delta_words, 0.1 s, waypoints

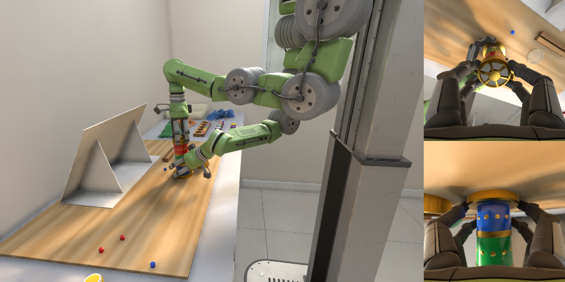R -136 424 847, -62 61 50, -63 0 -78, 81, tips 19 -50 146, 18 47 147, -18 36 146, -18 -35 146. L -128 297 843, 1 100 0, -27 0 96, 44, tips 20 29 145, 18 -30 146, -18 -25 145, -18 25 145. Base. Camera 1260, -1 34 94, 100 2 0

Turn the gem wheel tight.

R left 1 down 2 tipaway 0 close 17t500523499i500465494m500473494r500526494 L left 2 down 1 near 1 cw 39 close 14t499469487i501546477m501541480r501460481 B500500500
